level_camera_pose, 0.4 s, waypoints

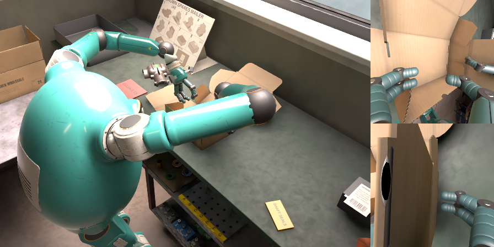R 154 899 1059, 8 93 37, 68 22 -70, 30, tips 0 -24 130, 12 23 130, -12 23 130. L 23 882 1197, 44 77 -46, 45 -64 -62, 48, tips 0 32 130, 12 -32 131, -12 -34 132. Base. Camera 982, 0 64 76, 100 0 0
R538725515508593537568522430030t500500500i500500500m500500500 L506720549544577454545436438048t500500500i500500500m500500500 B500500500

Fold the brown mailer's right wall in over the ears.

R539726515508593537567522429030i500499500 L506721549543577453546436438048i500500499m500499501
